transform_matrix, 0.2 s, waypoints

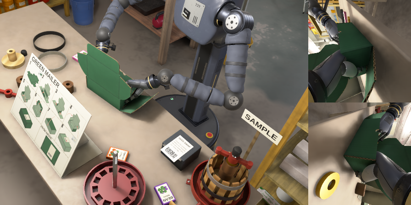R 560 -131 22, 71 9 -69, -12 99 1, 6, tips 15 36 123, 21 55 125, 4 57 125, -13 58 122, -27 58 109. L 523 71 26, 77 14 -62, -14 99 4, 0, tips 14 -43 123, 16 -55 126, 4 -53 125, -12 -51 121, -27 -53 108. Base. Camera 1146 917 1140, -47 -50 -73, -79 61 10
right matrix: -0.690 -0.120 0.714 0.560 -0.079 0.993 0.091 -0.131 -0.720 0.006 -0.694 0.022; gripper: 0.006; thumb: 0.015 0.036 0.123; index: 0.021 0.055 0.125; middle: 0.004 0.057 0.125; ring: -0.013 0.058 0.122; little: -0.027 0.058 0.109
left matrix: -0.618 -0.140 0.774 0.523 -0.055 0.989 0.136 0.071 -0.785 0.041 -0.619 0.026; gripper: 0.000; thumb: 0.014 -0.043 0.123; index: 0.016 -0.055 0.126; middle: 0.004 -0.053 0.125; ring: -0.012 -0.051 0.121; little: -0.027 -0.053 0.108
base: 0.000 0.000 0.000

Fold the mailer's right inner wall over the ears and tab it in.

right matrix: -0.654 -0.119 0.747 0.566 -0.076 0.993 0.091 -0.134 -0.753 0.003 -0.658 0.002; gripper: 0.000; thumb: 0.016 0.043 0.121; index: 0.021 0.052 0.123; middle: 0.004 0.054 0.124; ring: -0.013 0.055 0.121; little: -0.028 0.057 0.109
left matrix: -0.594 -0.126 0.794 0.525 -0.042 0.991 0.125 0.073 -0.803 0.041 -0.595 0.016; thumb: 0.019 -0.070 0.109; index: 0.020 -0.036 0.118; middle: 0.005 -0.046 0.121; ring: -0.012 -0.048 0.120
